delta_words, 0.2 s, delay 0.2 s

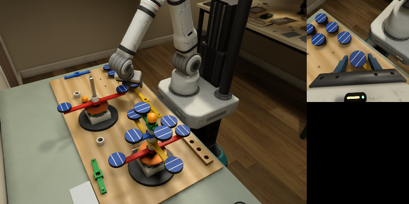R -92 619 907, 15 81 57, 97 0 -25, 62. Camera 1508, 0 63 78, 100 0 0

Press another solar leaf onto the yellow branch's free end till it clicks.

R left 1 up 20 away 4 tipnear 1 ccw 1
